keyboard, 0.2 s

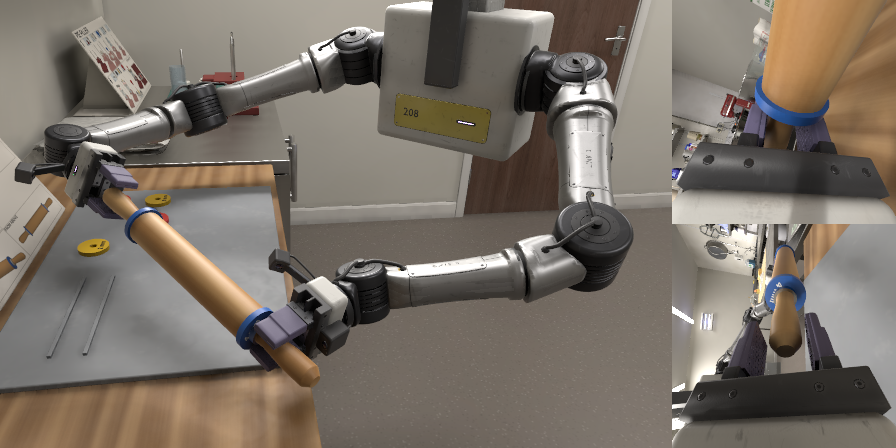R -330 356 762, 71 18 -68, -41 89 -18, 44. L -67 428 509, -69 -2 -72, -20 97 16, 31. Base. Camera 517, 2 46 89, 100 -3 0

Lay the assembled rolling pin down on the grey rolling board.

R> a21 r8 w21 k2 q1 j4 L> d2 f1 x10
